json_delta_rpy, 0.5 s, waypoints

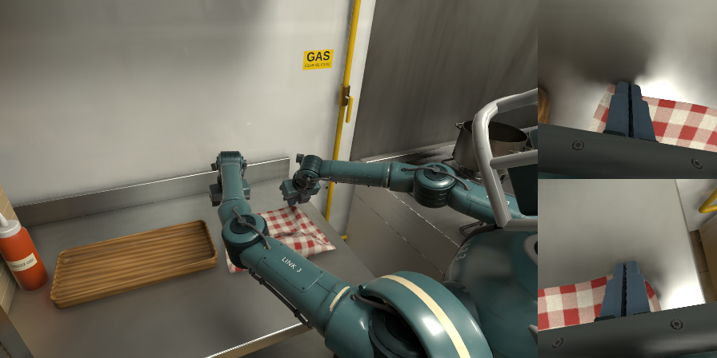R 670 77 25, 50 -1 -86, -3 -100 -1, 2. L 679 286 22, 20 0 -98, -2 -100 0, 2. Base. Camera -104 479 646, 79 -32 -53, -37 -93 2

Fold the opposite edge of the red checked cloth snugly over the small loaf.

{"right": {"position": {"x": -29.2, "y": 0.4, "z": 85.5}, "rotation": {"roll": -0.2, "pitch": -0.1, "yaw": 0.0}, "grip": 0.00}, "left": {"position": {"x": -27.2, "y": 0.2, "z": 83.8}, "rotation": {"roll": -0.2, "pitch": 0.1, "yaw": 0.1}, "grip": 0.00}, "base": {"forward": -0.2, "left": 0.2, "turn_left": 0.0}}
